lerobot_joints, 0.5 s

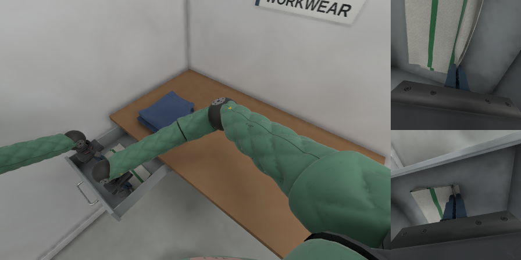R joints 68 -2 -112 90 -120 80 62, 555 242 694, 13 -16 -98, -63 75 -21, 4. L joints 63 58 -97 94 74 -49 -100, 736 393 695, 13 -16 -98, -62 75 -21, 4. Torso joints 756. Base. Head -10 48. Camera 141 -6 1512, 65 -12 -75, -17 -98 1
{"right_j1.pos": 67.6, "right_j2.pos": -1.5, "right_j3.pos": -111.9, "right_j4.pos": 89.5, "right_j5.pos": -120.3, "right_j6.pos": 80.4, "right_j7.pos": 61.6, "right_grip.pos": 3, "left_j1.pos": 62.9, "left_j2.pos": 58.0, "left_j3.pos": -97.2, "left_j4.pos": 93.7, "left_j5.pos": 73.9, "left_j6.pos": -49.3, "left_j7.pos": -100.2, "left_grip.pos": 3, "t1.pos": 755.6, "forward.pos": 0.0, "left.pos": 0.0, "turn_left.pos": 0.0, "pan.pos": -10.0, "tilt.pos": 47.9}

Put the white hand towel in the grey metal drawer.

{"right_j1.pos": 67.5, "right_j2.pos": -1.6, "right_j3.pos": -111.9, "right_j4.pos": 89.4, "right_j5.pos": -120.4, "right_j6.pos": 80.3, "right_j7.pos": 61.6, "right_grip.pos": 6, "left_j1.pos": 62.8, "left_j2.pos": 57.9, "left_j3.pos": -97.2, "left_j4.pos": 93.5, "left_j5.pos": 73.9, "left_j6.pos": -49.2, "left_j7.pos": -100.4, "left_grip.pos": 6, "t1.pos": 755.5, "forward.pos": 0.0, "left.pos": 0.1, "turn_left.pos": 0.0, "pan.pos": -10.0, "tilt.pos": 47.9}
